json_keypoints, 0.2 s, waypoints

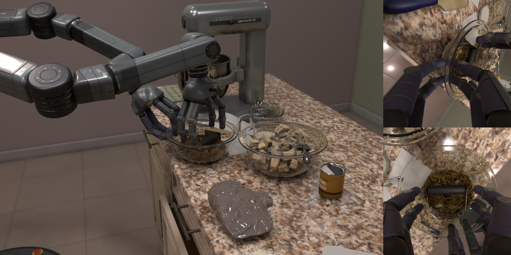R 689 -526 1004, 3 -7 -100, -95 -31 0, 118, tips 22 -68 176, 22 69 176, -22 68 176, -22 -69 176. L 625 -442 986, 41 -51 -75, 47 -59 66, 6, tips 22 14 175, 22 -10 175, -22 -10 175, -22 15 176. Camera 75 -1495 1509, 47 79 -40, 85 -52 -4
{"right": {"points": [686.3, -517.8, 1123.4, 754.8, -504.8, 1003.8, 623.8, -548.0, 1003.7], "thumb": [22.1, -68.4, 176.2], "index": [22.1, 68.8, 176.0], "middle": [-22.1, 68.2, 176.0], "ring": [-22.1, -68.7, 175.8]}, "left": {"points": [575.9, -380.3, 1076.6, 630.9, -449.5, 994.5, 618.9, -434.3, 977.6], "thumb": [21.9, 14.4, 175.2], "index": [22.1, -10.5, 175.3], "middle": [-22.1, -10.2, 175.4], "ring": [-22.1, 14.9, 175.9]}}

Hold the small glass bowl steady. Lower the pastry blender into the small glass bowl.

{"right": {"points": [686.5, -524.3, 1155.0, 754.8, -511.0, 1035.4, 624.2, -555.3, 1035.4], "thumb": [22.1, -68.9, 175.7], "index": [22.1, 68.5, 176.2], "middle": [-22.1, 68.7, 176.2], "ring": [-22.1, -68.4, 175.9]}, "left": {"points": [575.1, -378.0, 1075.4, 633.4, -452.1, 998.9, 616.1, -430.3, 973.7], "thumb": [21.9, 22.0, 175.2], "index": [22.1, -20.0, 175.3], "middle": [-22.1, -19.7, 175.4], "ring": [-22.1, 22.4, 175.9]}}
